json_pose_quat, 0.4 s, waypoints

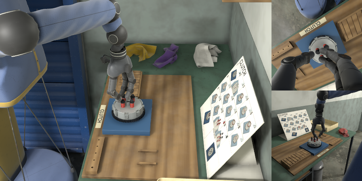R 639 -125 945, 1 1 -100, 39 92 1, 13, tips 0 -18 176, 15 17 178, -15 17 178. Base. Camera 1049 -1318 1805, -23 80 -56, 96 26 -3
{"arm": {"position": [0.639, -0.125, 0.945], "rotation": [0.005, 0.199, 0.980, 0.005], "gripper": 0.013, "thumb": [0.000, -0.018, 0.176], "index": [0.015, 0.017, 0.178], "middle": [-0.015, 0.017, 0.178]}, "base": [0.000, 0.000, 0.000]}

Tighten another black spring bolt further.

{"arm": {"position": [0.648, -0.125, 0.946], "rotation": [0.005, -0.189, 0.982, 0.003], "thumb": [0.000, -0.019, 0.176]}}
